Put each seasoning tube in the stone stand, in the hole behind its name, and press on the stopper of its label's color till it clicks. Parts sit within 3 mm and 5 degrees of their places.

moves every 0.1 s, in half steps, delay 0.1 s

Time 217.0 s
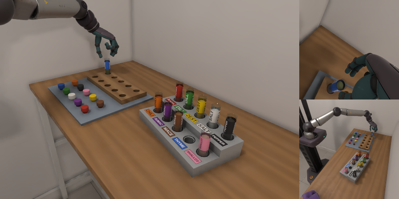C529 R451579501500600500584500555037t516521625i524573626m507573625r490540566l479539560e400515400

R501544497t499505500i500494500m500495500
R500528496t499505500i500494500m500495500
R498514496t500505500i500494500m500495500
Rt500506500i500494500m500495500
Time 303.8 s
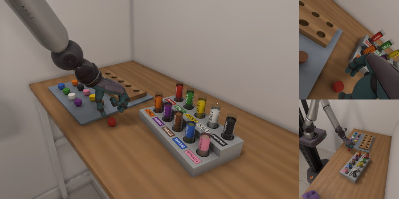C529 R471595401500600500584500555045t515517625i523576626m506576625r490540566l478540559e420465360

hold
hold
hold
R501512497t500505500i500494500m500495500
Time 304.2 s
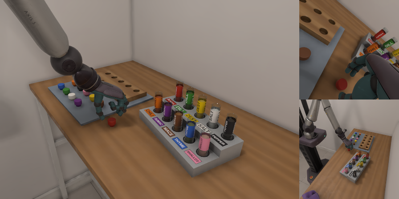C529 R470597401500600500583500555045t515517625i523576626m506576625r490540566l478540559e420465360

R501524497
R501532497t500505500i500494500m500495500
R501530497t500505500i500494500m500495500
R501520497t500504500i500494500m500495500
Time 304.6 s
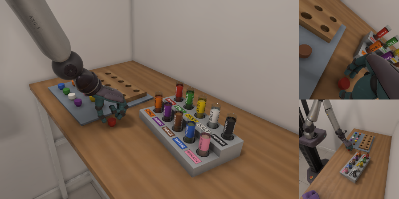C529 R470601401500600500583500555034t515522625i523570626m506571625r490540566l478540559e423467362

Rt500505500i500494500m500495500
Rt500505500i500494500m500495500
Rt500505500i500494500m500495500
Rt500500499i500499499m500495500
